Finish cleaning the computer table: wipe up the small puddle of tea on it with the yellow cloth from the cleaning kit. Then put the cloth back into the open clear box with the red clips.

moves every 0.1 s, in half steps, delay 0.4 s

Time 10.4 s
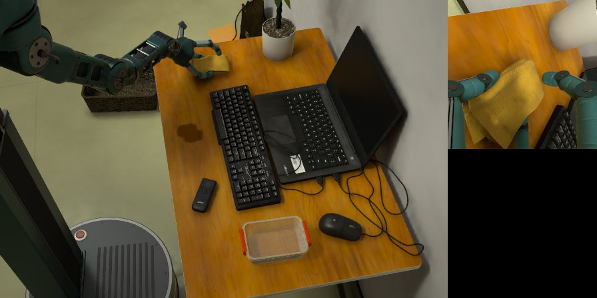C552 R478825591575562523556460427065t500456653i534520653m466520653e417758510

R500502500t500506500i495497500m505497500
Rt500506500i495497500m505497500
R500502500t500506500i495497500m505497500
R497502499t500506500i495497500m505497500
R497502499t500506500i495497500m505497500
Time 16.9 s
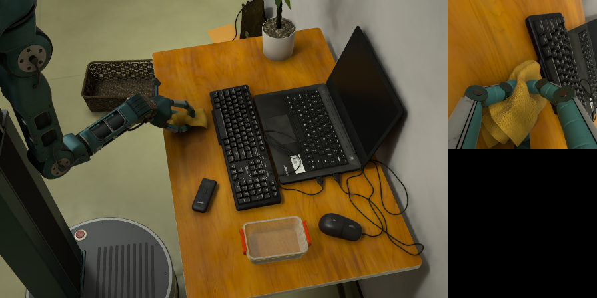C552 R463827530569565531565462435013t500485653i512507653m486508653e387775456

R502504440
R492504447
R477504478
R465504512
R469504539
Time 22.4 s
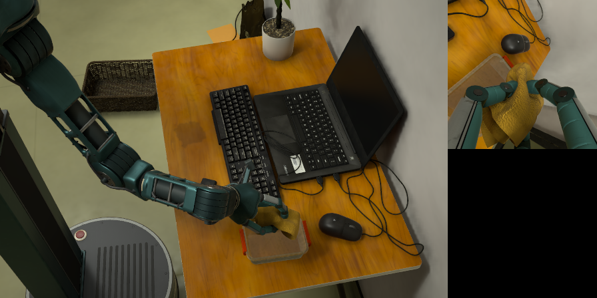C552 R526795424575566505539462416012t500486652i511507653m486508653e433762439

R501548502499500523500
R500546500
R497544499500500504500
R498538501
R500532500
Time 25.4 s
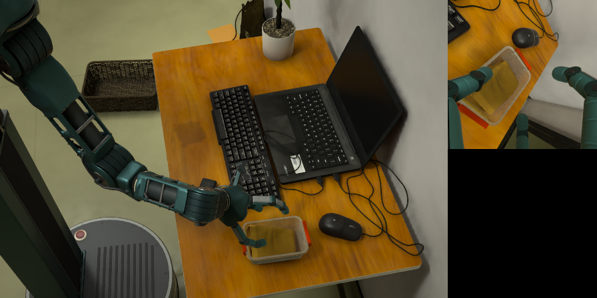C552 R519798424575566505539462416092t500446653i547527653m453527652e429765441

hold
hold
hold
hold
hold
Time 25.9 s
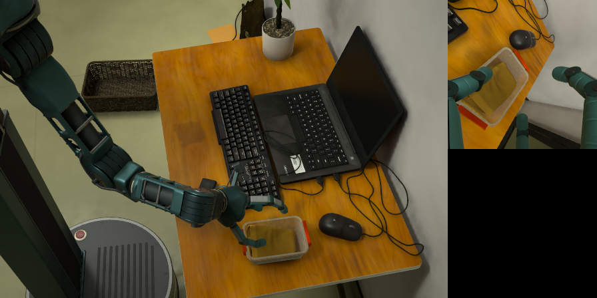C552 R519798424576565505538462416092t500446653i547527653m453527652e427766441

hold
hold
hold
hold
hold
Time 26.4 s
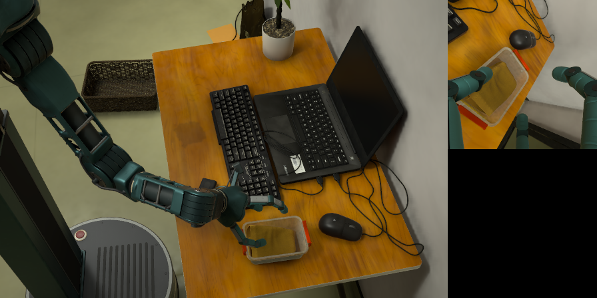C552 R519798424576565505538462416092t500446653i547527653m453527652e427766441

hold
hold
hold
hold
hold
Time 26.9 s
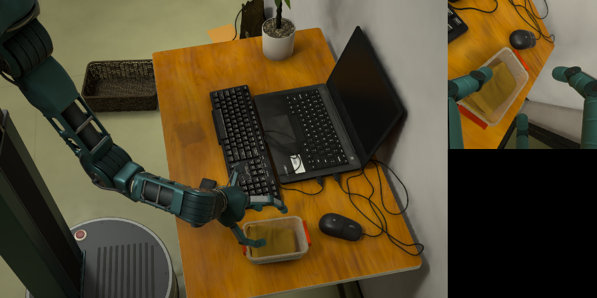C552 R519798424576565505538462416092t500446653i547527653m453527652e427766441

done
